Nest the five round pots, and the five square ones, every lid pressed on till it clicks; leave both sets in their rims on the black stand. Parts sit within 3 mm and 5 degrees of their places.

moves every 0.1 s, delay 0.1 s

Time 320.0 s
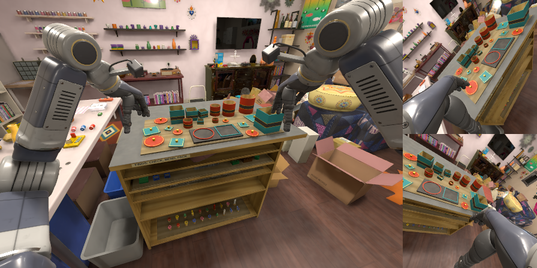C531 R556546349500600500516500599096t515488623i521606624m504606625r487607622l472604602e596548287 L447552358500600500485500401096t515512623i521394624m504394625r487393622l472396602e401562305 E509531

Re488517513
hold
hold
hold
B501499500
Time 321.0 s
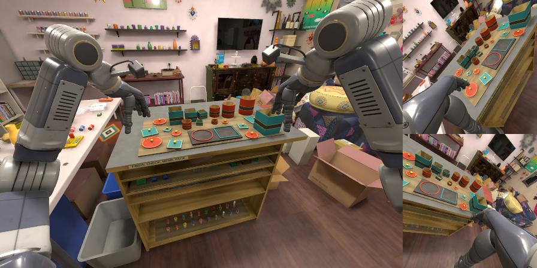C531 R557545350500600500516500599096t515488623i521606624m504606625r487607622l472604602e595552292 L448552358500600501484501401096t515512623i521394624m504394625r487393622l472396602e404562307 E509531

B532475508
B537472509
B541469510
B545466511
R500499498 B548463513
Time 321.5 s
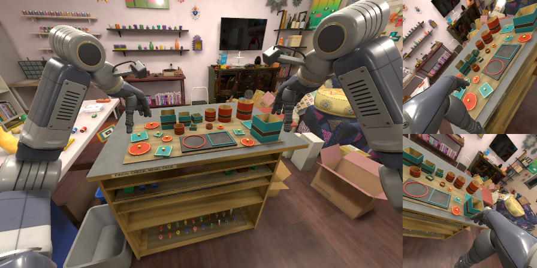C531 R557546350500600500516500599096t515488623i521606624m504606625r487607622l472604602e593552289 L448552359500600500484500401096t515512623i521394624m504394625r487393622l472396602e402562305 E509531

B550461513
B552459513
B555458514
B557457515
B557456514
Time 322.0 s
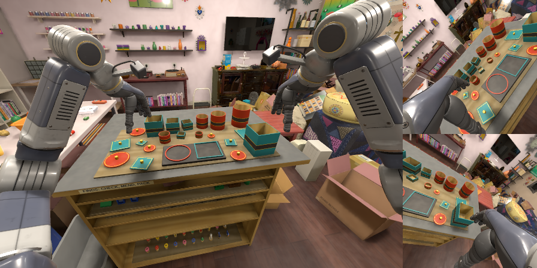C531 R557546350500600500516500599096t515488623i521606624m504606625r487607622l472604602e595552292 L448552359500600500485500401096t515512623i521394624m504394625r487393622l472396602e404562307 E509531

B557456514
B557457514
B556457515
B555458514
B553459513
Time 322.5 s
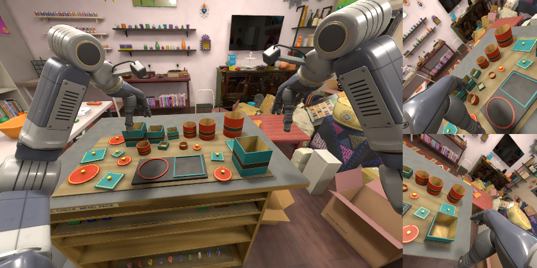C531 R557546350500600500516500599096t515488623i521606624m504606625r487607622l472604602e595552291 L448552358500600500485500401096t515512623i521394624m504394625r487393622l472396602e403562306 E509531

B551461513
B548463512
B544466511
B540469510
B536472510
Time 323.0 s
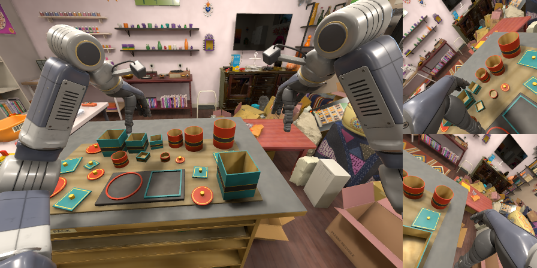C531 R557546350500600500516500599096t515488623i521606624m504606625r487607622l472604602e594552291 L448552358500600500485500401096t515512623i521394624m504394625r487393622l472396602e403562306 E509531

B532476508
B527480507
B522483505
B516487504
B511491503
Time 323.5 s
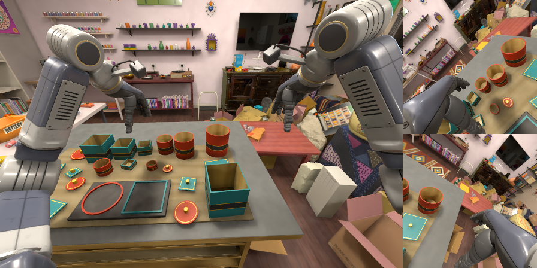C531 R557546350500600500516500599096t515488623i521606624m504606625r487607622l472604602e594552291 L448552358500600500485500401096t515512623i521394624m504394625r487393622l472396602e403562306 E509531

B506496502
hold
hold
hold
hold
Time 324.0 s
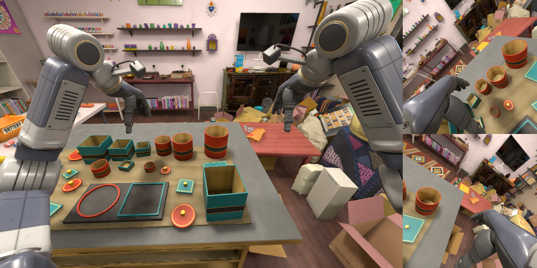C531 R557546350500600500516500599096t515488623i521606624m504606625r487607622l472604602e595552292 L448552358500600501485500401096t515512623i521394624m504394625r487393622l472396602e404562307 E509531

hold
E503501
E522508
E551518
E579527
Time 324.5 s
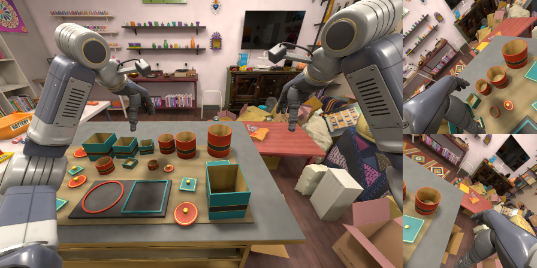C533 R572545342500600500528500596096t515488623i521606624m504606625r487607622l472604602e602551280 L464551364500600500473500404096t515512623i521394624m504394625r487393622l472396602e414561318 E516533

E591531
E580528
E552518
hold
hold
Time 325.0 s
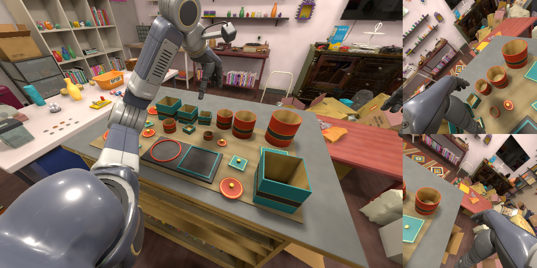C540 R605542314500600500557500582096t515488623i521606624m504606625r487607622l472604602e613548245 L510549369500600500443500418096t515512623i521394624m504394625r487393622l472396602e448559342 E535540

hold
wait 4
Lr500502501
Li501500500m501500500r500525500l501510505
Li502500500m502500500r501555484l504540505
Li502500500r502560458l507562484
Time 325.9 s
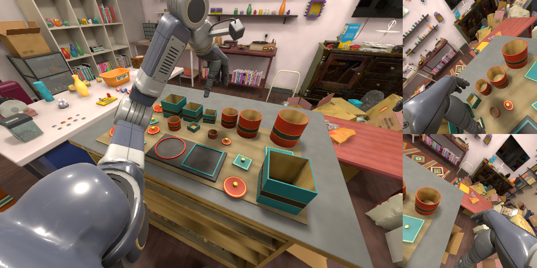C540 R606542313500600500558500582096t515488623i521606624m504606625r487607622l472604602e613548244 L511549369500600500442500418096t515512623i522395624m505394625r488421621l473409608e448558342 E536540

Lr502539446l506553457
Ll503526456
Li501500500l500503472
Lr500500496l500500492
L500500498t500495501i500508501m500505500l501499496
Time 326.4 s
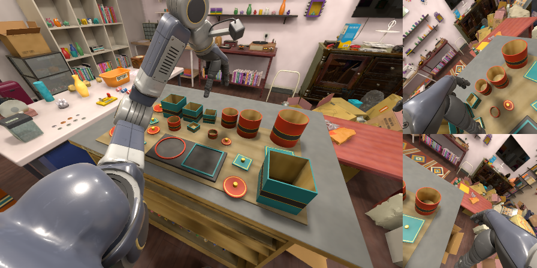C540 R606542313500600500558500582096t515488623i521606624m504606625r487607622l472604602e613548244 L511549369500600500442500418096t515512623i524395624m506394625r490460567l478461562e448558342 E536540

L503504496t500488501i500515501m500512500r500500499e495500499
L506512494i500514501m500512500e490500498
L510524491500499500500t500487500i500511500m500512500l500500499e483501496
L514535489t500487500i500511500m500512500e477502494
L515542488t500486500i500511500m500512500e479504494
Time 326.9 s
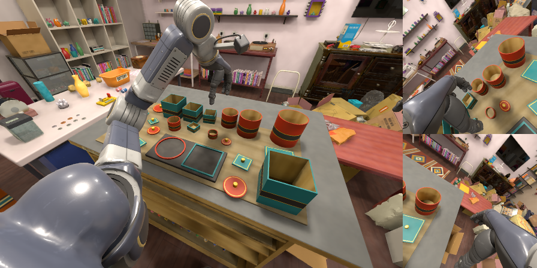C540 R606542313500600500558500582096t515488623i521606624m504606625r487607622l472604602e613548244 L516559366500600501443500418068t515495624i524414626m506411625r490460566l479461560e441558340 E536540

L515545487499499500500t500487500i500511500m500512500e489512497
Re500501501 L515546487t500488500i500510500m500512500e498522500
L514545489i500505500m500505500e502526500
L511539491t500498500i500504500m500505500e501524499
L507532493t500502500i500501500m501500500e500519498
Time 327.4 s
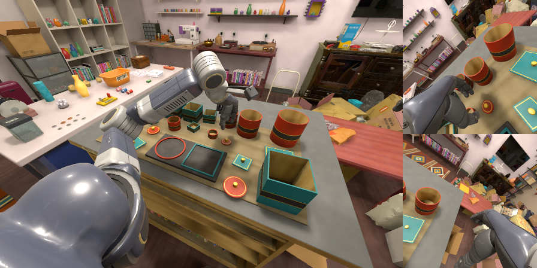C540 R606542313500600500558500582096t515488623i521606624m504606625r487607622l472604602e613548244 L523585360500600500444500417039t515480624i524427626m506425625r490460566l479461560e439569339 E536540

L503522496t500495499i500505499m500505499r500500499l500500499e500514498
L500513499t500498500i500501500m500502500r501500500l501500500
L500506499t500493499i500503499m500504499r500500499l500500499
L500502499t500501500i500498500m500500501r500500501l501500500
L499501499
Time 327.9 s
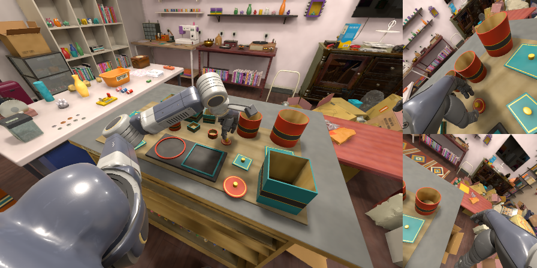C540 R606542313500600500558500582096t515488623i521606624m504606625r487607622l472604602e613548244 L524590360500600500444500417032t515476624i524430625m506429625r490460565l479461559e438573338 E536540

hold
hold
L500499499
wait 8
L499499498
hold
hold
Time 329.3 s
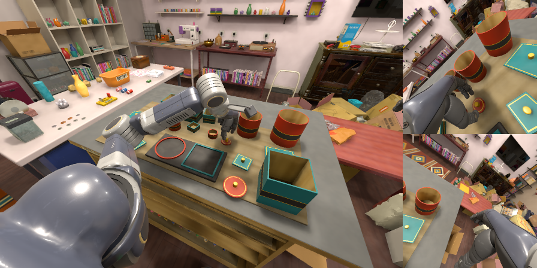C540 R606542313500600500558500582096t515488623i521606624m504606625r487607622l472604602e613548244 L524590359500600500444500417036t515479624i524428625m506428626r490460566l479461559e438573338 E536540

L500500499m500502499
L500506499t500496500i500504500m500506499
L499511499
L499511499i500504500m500505500
L500509499t500497500i500504500m500504500
L500508499i500504500m500504500
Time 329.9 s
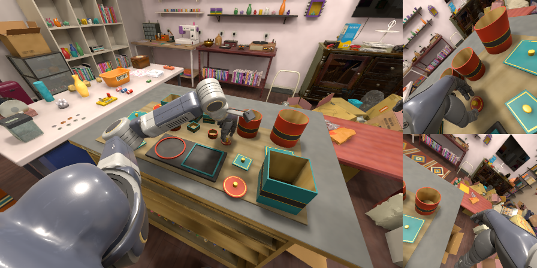C540 R606542313500600500558500582096t515488623i521606624m504606625r487607622l472604602e613548244 L524595360500600500444500417027t515475624i524432625m506434625r490460566l479461559e437577337 E536540

L500506499t500497500i500504500m500504500
L500504499t500497500i500504500m500504500
L500503499t500497500i500504500m500504500
Lt500497500i500504500m500504500
Lt500497500i500504500m500504500
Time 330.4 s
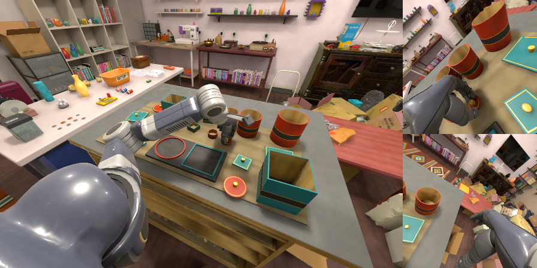C540 R606542313500600500558500582096t515488623i521606624m504606625r487607622l472604602e613548244 L524598360500600500444500417017t515471624i524438625m506440625r490460566l479461559e437578337 E536540

Lt500497500i500504500m500505500
Lt499497500i500504500m500505500
Lt499497500i500505500m500505500
Lt500501500i500504500m501500500
Lt500501500i500505500m500499500
